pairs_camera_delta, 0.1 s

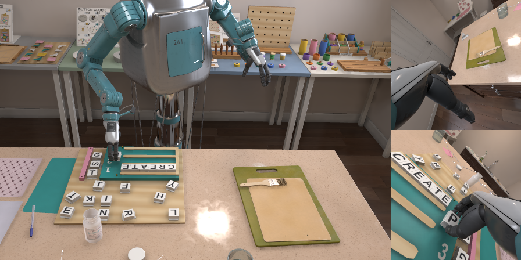R -321 98 1481, -5 84 54, 6 54 -84, 32, tips 15 23 124, 21 70 125, 4 71 126. L 257 -222 1609, -5 84 54, -67 -43 60, 96, tips 15 12 123, 21 -106 124, 4 -106 125. Base. Camera 960, 5 -84 -54

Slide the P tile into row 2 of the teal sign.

R: position x=+0 y=+1 z=+1 grip=-15 thumb thumb_x=+0 thumb_y=+8 thumb_z=-1 index index_x=+0 index_y=-4 index_z=-1 middle middle_x=+1 middle_y=-5 middle_z=-1 | L: position x=+0 y=+0 z=+0 | base forward=+0 left=+0 turn_left=+0.0
